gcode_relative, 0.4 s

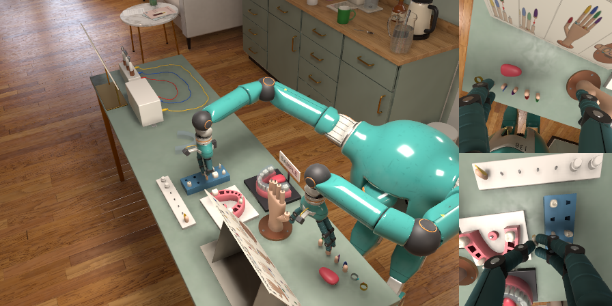R 423 -582 942, 0 -1 -100, -35 -94 1, 0, tips 0 -8 145, 12 9 147, -12 6 145. L 431 -86 989, 0 0 -100, 0 -100 0, 126, tips 0 75 145, 12 -74 147, -12 -74 147. Base. Camera 1205 396 2039, -53 -57 -63, -71 70 -4

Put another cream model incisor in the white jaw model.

T1 G91 G1 X-27.7 Y92.9 Z-0.4 A-0.2 B0.2 C32.2 S0.0
